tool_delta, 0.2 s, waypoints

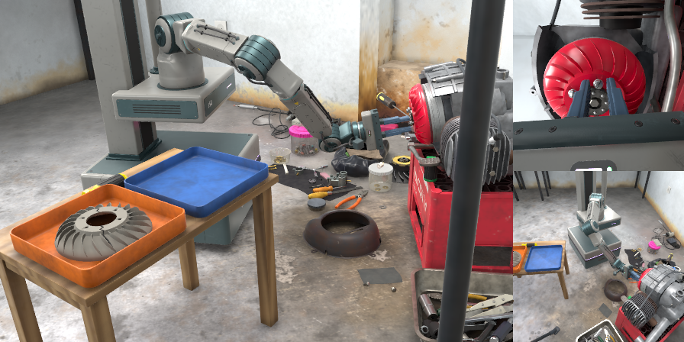R 402 558 1492, 98 -18 -11, 17 98 -9, 21. Base. Camera 952, -2 42 91, 100 6 0

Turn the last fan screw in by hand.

R500499501499500387500 B500500500
